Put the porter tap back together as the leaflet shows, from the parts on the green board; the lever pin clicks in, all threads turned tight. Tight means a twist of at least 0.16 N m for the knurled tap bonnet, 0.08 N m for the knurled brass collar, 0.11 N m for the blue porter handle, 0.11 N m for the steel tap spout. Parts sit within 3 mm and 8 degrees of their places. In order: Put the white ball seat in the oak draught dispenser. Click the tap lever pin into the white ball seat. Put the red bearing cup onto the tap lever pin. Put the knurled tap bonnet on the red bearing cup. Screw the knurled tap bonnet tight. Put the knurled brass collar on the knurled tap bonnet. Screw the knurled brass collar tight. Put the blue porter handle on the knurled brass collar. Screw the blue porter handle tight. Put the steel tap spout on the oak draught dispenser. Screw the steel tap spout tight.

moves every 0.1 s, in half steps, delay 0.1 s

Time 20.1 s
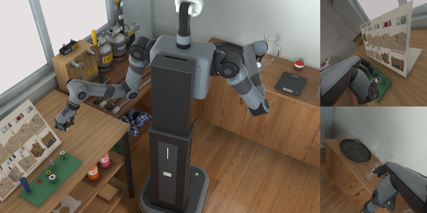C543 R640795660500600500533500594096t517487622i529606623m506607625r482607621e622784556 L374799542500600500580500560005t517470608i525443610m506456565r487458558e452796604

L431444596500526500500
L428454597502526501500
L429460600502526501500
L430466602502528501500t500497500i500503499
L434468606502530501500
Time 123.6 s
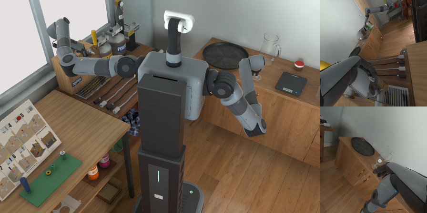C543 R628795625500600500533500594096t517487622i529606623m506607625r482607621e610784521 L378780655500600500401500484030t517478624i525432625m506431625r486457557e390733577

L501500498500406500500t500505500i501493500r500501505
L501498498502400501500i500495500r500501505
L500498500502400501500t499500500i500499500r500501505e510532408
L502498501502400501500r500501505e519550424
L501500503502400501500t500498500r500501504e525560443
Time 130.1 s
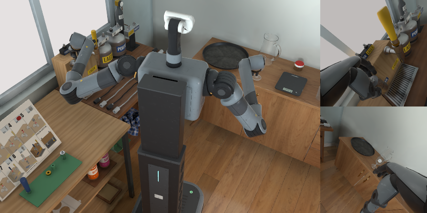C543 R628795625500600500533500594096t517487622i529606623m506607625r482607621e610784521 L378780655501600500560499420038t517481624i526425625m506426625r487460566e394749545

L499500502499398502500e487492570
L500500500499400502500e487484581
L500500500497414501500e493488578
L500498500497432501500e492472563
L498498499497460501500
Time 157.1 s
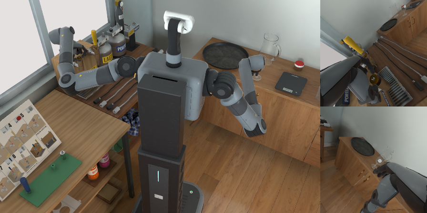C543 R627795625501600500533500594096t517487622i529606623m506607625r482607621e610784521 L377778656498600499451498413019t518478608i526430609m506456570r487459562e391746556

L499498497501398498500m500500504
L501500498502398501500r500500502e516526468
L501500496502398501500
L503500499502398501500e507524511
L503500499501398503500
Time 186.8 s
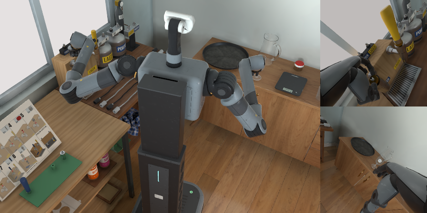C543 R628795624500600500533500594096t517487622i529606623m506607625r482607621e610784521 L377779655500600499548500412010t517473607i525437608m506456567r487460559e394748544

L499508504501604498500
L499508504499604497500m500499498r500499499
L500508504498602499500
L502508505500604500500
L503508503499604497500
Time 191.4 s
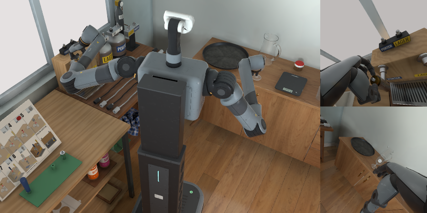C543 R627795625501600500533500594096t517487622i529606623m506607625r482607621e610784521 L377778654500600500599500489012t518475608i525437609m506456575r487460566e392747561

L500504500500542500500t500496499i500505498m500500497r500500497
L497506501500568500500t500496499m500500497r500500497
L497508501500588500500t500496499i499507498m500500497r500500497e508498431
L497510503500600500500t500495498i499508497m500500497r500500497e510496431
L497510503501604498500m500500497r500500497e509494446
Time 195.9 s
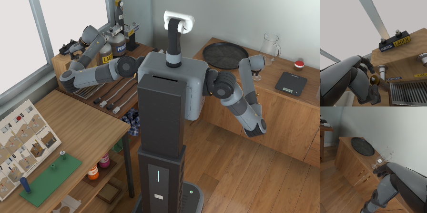C543 R628795625501600500533500594096t517487622i529606623m506607625r482607621e610784521 L377779654500600500599500489019t517478608i526429609m506457575r487460566e391746561

L500500500t500495500i500505500
Li499505500
Lt500502500i499505500
Lt500503499i499505500
Lt500502499i500501500
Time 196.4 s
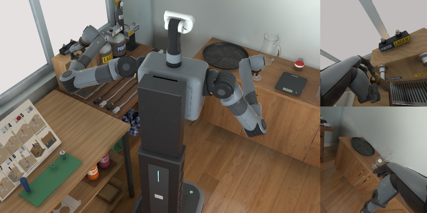C543 R628795625500600500533500594096t517487622i529606623m506607625r482607621e610784521 L378779654500600500599500489013t517476608i526436609m506457575r487460566e391746561

Lt500498499i500501499m500500499
Lt501497499i500502498m500500497r500500497
L500500500500510500500i500502499
L500502500500536500500t500497499i500503499m500500497r500500497
L498504499500564500500m500500497r500500497e504498444
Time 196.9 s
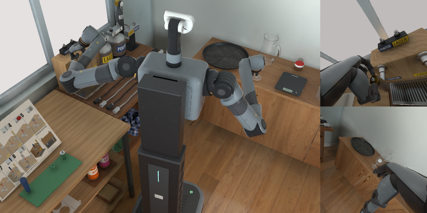C543 R628795625500600500533500594096t517487622i529606623m506607625r482607621e610784521 L377779654500600500598500482011t518475607i525437608m506457572r487460564e391746560

L497506501501586498500i500504499m500500497
L497508501501598498500t500497500m500500497r500500497e516516433
L497508501500602500500t500497499i500505498m500500497e519526449
L497508503500602500500t500496499i499506498m500500497r500499498
L497508503500602500500i499507497m500500497r500499498
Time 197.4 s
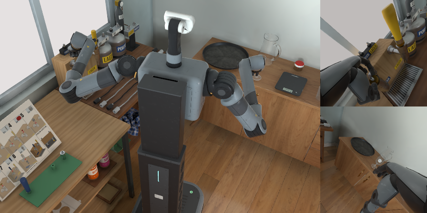C543 R628795624500600500533500594096t517487622i529606623m506607625r482607621e610784521 L377779654500600500551500414010t517473607i525436609m506456567r487460560e394748545

L499508504501602498500t500495498
L499508504499602497500m500499498r500499498
L499508504499604497500
L500508504501604498500r500499499
L502508505501604498500
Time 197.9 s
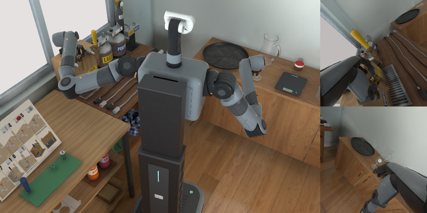C543 R628795624500600500533500594096t517487622i529606623m506607625r482607621e610784521 L377779655500600500458500409010t517473607i525436608m506456564r487458557e392745550

L503508503498604499500
L503508503498598499500e494462592
L501506503498584499500e498458580
L501506503498562499500
L499506502498530499500
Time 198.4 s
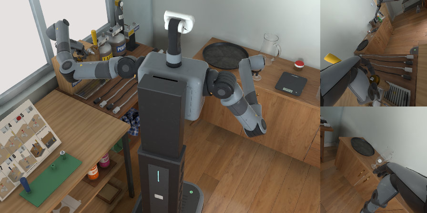C543 R628795624500600500533500594096t517487622i529606623m506607625r482607621e610784521 L378779656500600501404500473010t517473607i525436608m506455564r487458557e390738572

hold
L500506500
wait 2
L499502502t500498499i500504498
L499500502t500499500i500501500
Lt500501500i500499500
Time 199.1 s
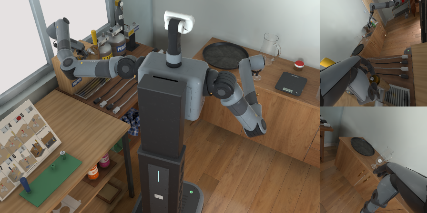C543 R628795624500600500533500594096t517487622i529606623m506607625r482607621e610784521 L378779656500600500402500481010t517472607i526436609m506455564r487458557e390737576

L502500501500496500500t500502500i500499500
L502502501500472500500t500503501i500498500
L497502501500442500500t500503501i500497500
L496500499499416502500t500505501i501496500
L497498497499400502500t500504499e502518403
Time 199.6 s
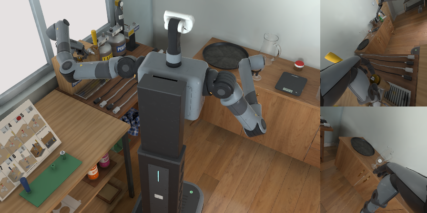C543 R628795625500600500533500594096t517487622i529606623m506607625r482607621e610784521 L378779656500600500412500452016t517476608i526433609m506455564r487458557e390741565

L498498495502394501500t500501499i500498500m500501504r500501504
L498498495502394501500m500500506r500502506e515524414
L497498497502394501500t500499500i500499500m500500506r500502506e520536433
L498500499502392501500m500500506r500501505e523544455
L501500498502392501500m500500505r500500504e519538477
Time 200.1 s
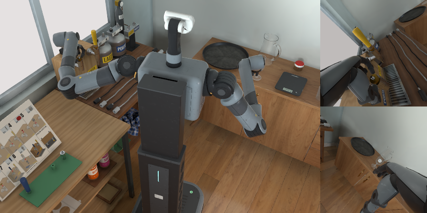C543 R628795624500600500533500594096t517487622i529606623m506607625r482607621e610784521 L377779655500600499483499402019t517478607i526430609m506456570r487460562e393746547

L501498498502392501500
L501500498499392502500
L503500497499392502500r500500501
L504500500499394502500e487496564
L503500499499396502500e484484573
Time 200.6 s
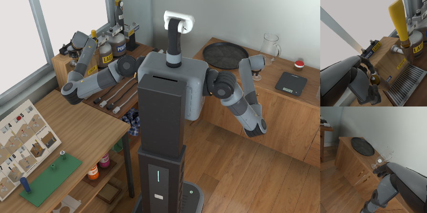C543 R628795625501600500533500594096t517487622i529606623m506607625r482607621e610784521 L377779654501600500575499434019t517478607i526430609m506456575r487460566e395752548

L501498498499408502500
L501498498497426501500e493484566
L501498498497458501500e492474540
L501498498497486501500e491474512
hold
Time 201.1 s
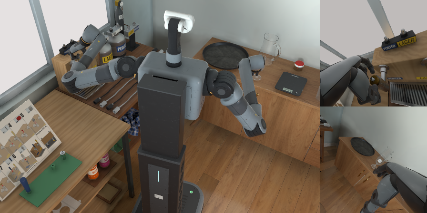C543 R628795625501600500533500594096t517487622i529606623m506607625r482607621e610784521 L378779654500600501600500501019t517478607i526430609m506456575r487460567e392748564

Le494482498
hold
Le496482500
hold
hold
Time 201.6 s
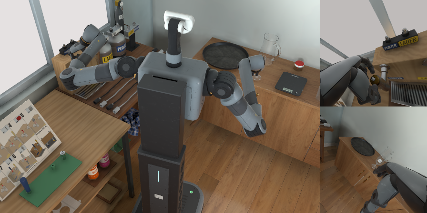C543 R628795625500600500533500594096t517487622i529606623m506607625r482607621e610784521 L378779654500600500600500502019t517478607i526430609m506456575r487460567e391744564

hold
Lt500495500i500505500
hold
Li500505500
Li500505500
Lt500503500i500505500
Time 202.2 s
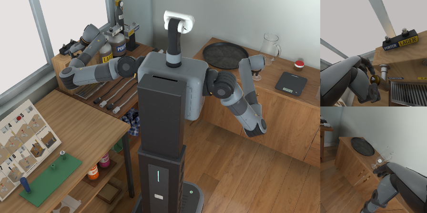C543 R628795625500600500533500594096t517487622i529606623m506607625r482607621e610784521 L378779654500600500600500502012t517474607i526434609m506456575r487460567e390743564

Lt500502500i500501500
Lt501492498i500507496m500500499r500500498
Lt502482494i499515491m500500497r500500497
Lt503477490i499520487r500500497
Lm500500497r500500497
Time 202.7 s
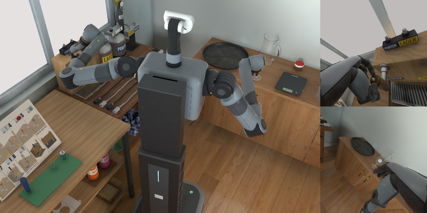C543 R628795625501600500533500594096t517487622i529606623m506607625r482607621e610784521 L378779654500600500600500502010t517473607i525438609m506456573r487460565e390743564

L498502499500514500500t504477489i498522486m500500497r500500497
L497502501500540500500m500500497r500500497
L497502501500564500500i498523485m500500497r500500497
L497504501500584500500e505500427
L497504503500594500500m500500497r500499497e515522431
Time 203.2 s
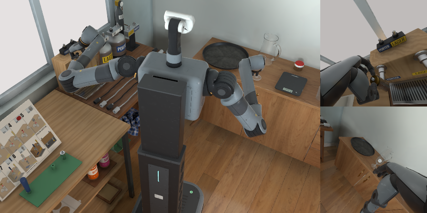C543 R628795625500600500533500594096t517487622i529606623m506607625r482607621e610784521 L378778654500600500597500475009t516472608i525437609m506456568r487460560e391744557

L497508503500596500500
L497510503500598500500m500500497e519530454
L497514503501598498500r500499499e518532475
L499520504501598498500e508516490
L499524504501598498500e497498508
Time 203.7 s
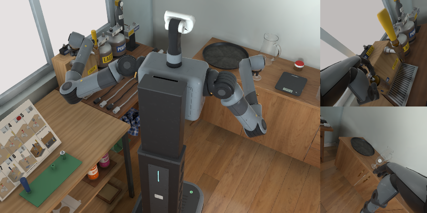C543 R628795624500600500533500594096t517487622i529606623m506607625r482607621e610784521 L377778655500600500540500408009t516472608i525437609m506456564r487459557e395750544

L499526504498590499500
L499528504498576499500
L499528504499552497500
L499528502499524497500
L497528501496508499500
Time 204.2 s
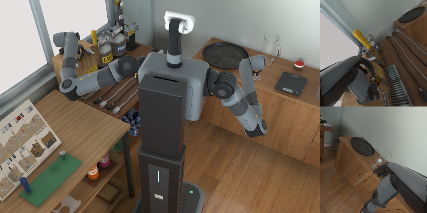C543 R628795624500600500533500594096t517487622i529606623m506607625r482607621e610784521 L377779655499600501469501405009t516472607i525437609m506456564r487458557e393748550

hold
hold
hold
hold
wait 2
L499530502498514499500
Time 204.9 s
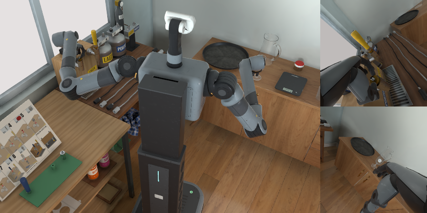C543 R628795624500600500533500594096t517487622i529606623m506607625r482607621e610784521 L377779655499600501466501406009t516472607i525437609m506456564r487458557e393748551

L499534502498530499500
L499536504496536499500
L499538504496536499500
L499540502496534499500
L499542502496534499500
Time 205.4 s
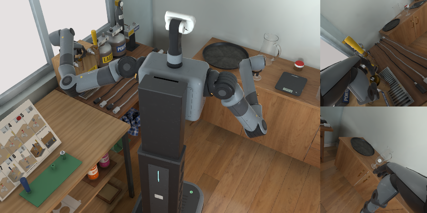C543 R628795624500600500533500594096t517487622i529606623m506607625r482607621e610784521 L378779656499600502440501420009t517472606i525436609m506456564r487458557e392747557

L499542502496536499500
L499542502494536498500
L499538504496536499500
L497538501496536499500
L497536501496534499500i498522488m500499499r500499500e499492527
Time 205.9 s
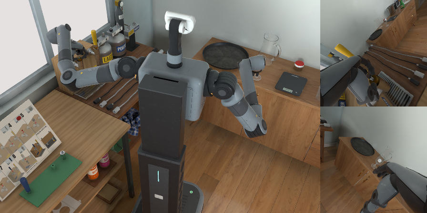C543 R628795624500600500533500594096t517487622i529606623m506607625r482607621e610784521 L378780656500600502419501441010t516473607i525437607m506456564r487458557e391746564

L497532501496534500500
L497530501497536501500
L497530501497534501500
L497530503496520500500
hold
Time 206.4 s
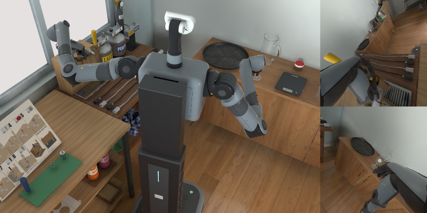C543 R628795624500600500533500594096t517487622i529606623m506607625r482607621e610784521 L379780656500600501405501467010t517472606i525437607m506455563r486457557e391743572

L497530501497502501500
hold
hold
L497522503
L497516503
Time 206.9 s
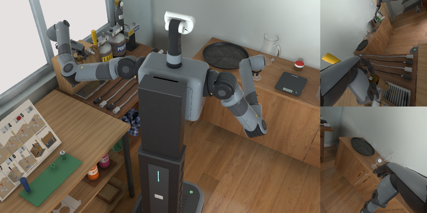C543 R628795624500600500533500594096t517487622i529606623m506607625r482607621e610784521 L378780655500600501405500469008t516471605i525438607m506455563r486457557e391742573

L497510503
L499506504
L499506502
L499506502
hold
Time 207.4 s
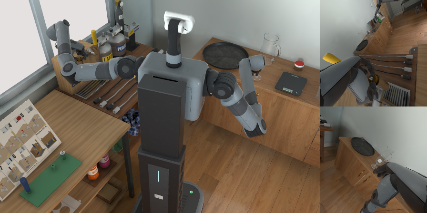C543 R628795624500600500533500594096t517487622i529606623m506607625r482607621e610784521 L378780656500600500405500469008t515471606i525438608m506455563r486457557e391742573

hold
L501504503t505483493i499517491
L501502503t502494498i500506498
Lt500501500i500501500
L499502502500496500500i500499500
L499500502500474500500t500502500
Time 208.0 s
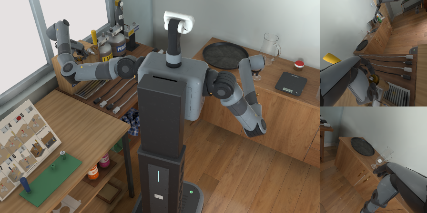C543 R628795624501600500533500594096t517487622i529606623m506607625r482607621e610784521 L378780656500600500405500468010t514472607i525436608m506455563r486457557e391742573

L499498502500450500500t500503500i500499499
L498496499500430500500t500505501i500497499e500514430
L496494499500416500500t500504500i500496499
L497492497502410501500t501502499i500497500m500500501r500500501
L497492497502410501500t502500500i500498501m500501505r500501505
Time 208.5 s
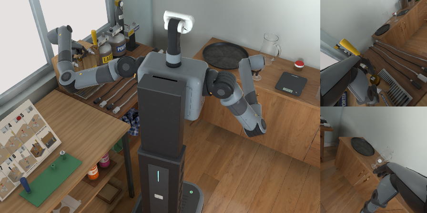C543 R628795625501600500533500594096t517487622i529606623m506607625r482607621e610784521 L377779656500600499439499421017t514477607i526432607m506455563r486457557e391745560

L498496499502422501500m500502507r500501505
L500500500502438501500t502500501i500499501m500501508r500501505
L500500500500464500500m500500506r500501505
L500500500500488500500m500500504r500501504
L500502500m500500502r500501503
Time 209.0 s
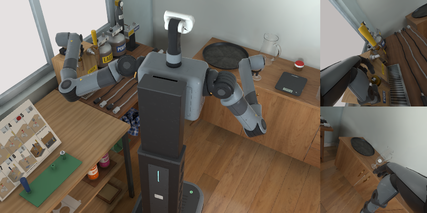C543 R628795625500600500533500594096t517487622i529606623m506607625r482607621e610784521 L377778655500600500490500401017t517477607i526431609m506456573r487459565e393747546

hold
hold
Lm500500501
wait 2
Lt500495500i499505500
hold
Li499505500
